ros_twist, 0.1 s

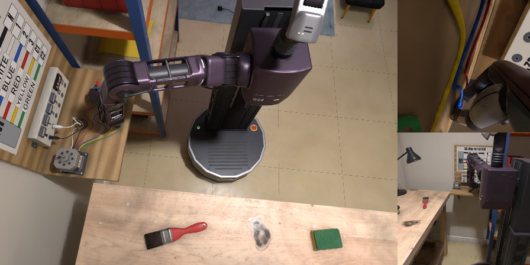R 0 -619 8, -87 9 -49, -11 -99 0, 1, tips 12 30 104, 13 50 107, 6 37 57, -8 34 51, -18 34 46. Base. Camera 522 -292 998, -32 6 -94, 2 100 6

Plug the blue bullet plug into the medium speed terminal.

twist: {linear: {x: 0.003, y: 0.025, z: 0.000}, angular: {x: 0.00, y: 0.00, z: 0.00}}
gripper: {position: 0.000}
thumb: {thumb_x: 0.000, thumb_y: 0.000, thumb_z: 0.000}
index: {index_x: 0.000, index_y: 0.000, index_z: 0.000}
middle: {middle_x: 0.000, middle_y: 0.000, middle_z: -0.010}
ring: {ring_x: 0.000, ring_y: -0.006, ring_z: -0.012}
little: {little_x: -0.001, little_y: 0.004, little_z: -0.010}
cmd_vel: {linear: {x: 0.000, y: 0.000}, angular: {z: 0.00}}
